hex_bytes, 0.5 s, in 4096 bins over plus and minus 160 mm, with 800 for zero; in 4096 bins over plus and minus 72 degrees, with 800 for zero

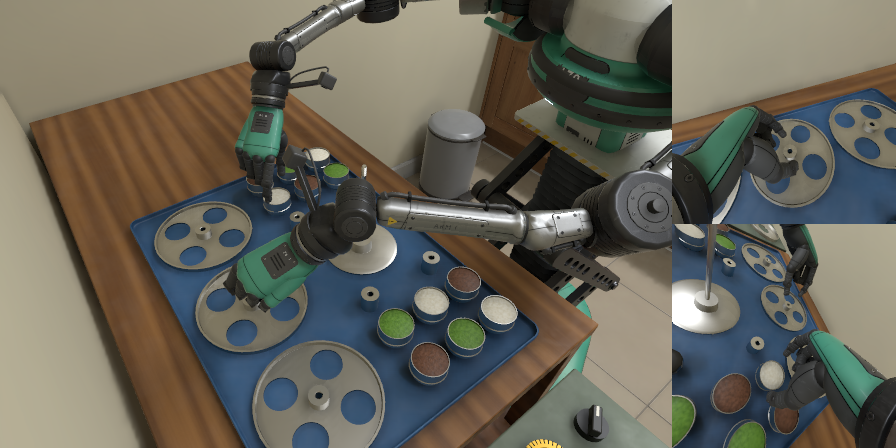R -118 518 650, 1 100 1, -22 1 -98, 42, tips 15 8 125, 15 86 125, 7 43 75, -10 40 66, -22 39 60. L -125 519 422, -28 87 41, 80 -2 59, 26, tips 15 -18 124, 15 -75 125, 6 -43 74, -10 -40 66, -22 -39 60. Camera 1410, -1 69 72, 100 1 0

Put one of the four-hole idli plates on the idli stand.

8008008008008008008F08008008008008008008008008008008008008008008008137A889680180A801BA2800800800800800800800800800800800800800800800
